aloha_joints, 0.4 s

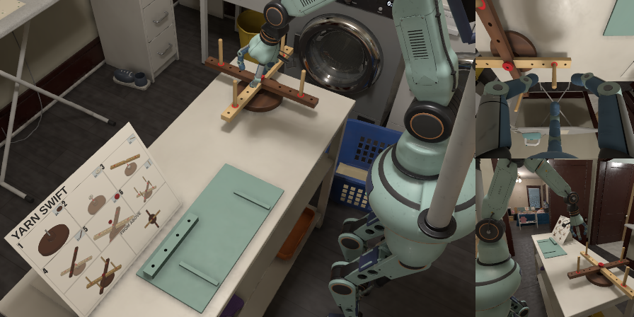R joints 14 13 113 5 30 -64, 486 -115 241, 30 -6 -95, 65 74 16, 60, tips 0 -38 146, 33 19 147, -33 19 147. Torso joints 295. Base. Camera 160 992 1182, 21 -62 -76, -95 -32 0
[0.239, 0.226, 1.968, 0.080, 0.527, -1.124, 0.42, 0.000, -0.038, 0.146, 0.033, 0.019, 0.147, -0.033, 0.019, 0.147, 0.295, 0.000, 0.000, 0.000]

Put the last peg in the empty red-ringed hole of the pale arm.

[0.235, 0.082, 2.201, 0.067, 0.402, -1.115, 0.43, 0.000, -0.038, 0.146, 0.032, 0.019, 0.147, -0.033, 0.019, 0.147, 0.295, 0.000, 0.000, 0.000]
